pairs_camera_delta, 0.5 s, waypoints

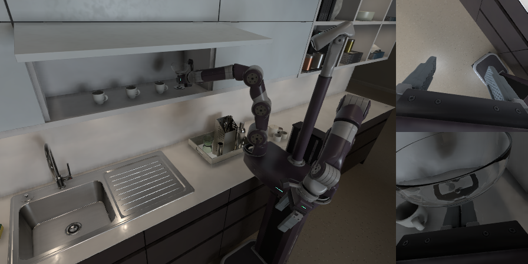R -113 -313 1346, -54 -12 83, 83 -24 50, 7. L 302 306 811, -46 77 45, 23 -39 89, 94. Camera 1042, 5 -86 -51

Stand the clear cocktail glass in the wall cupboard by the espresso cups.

R: position x=-7 y=+11 z=+18 rotation rx=+0.3 ry=+0.0 rz=+0.1 grip=-7 | L: position x=+0 y=+0 z=+0
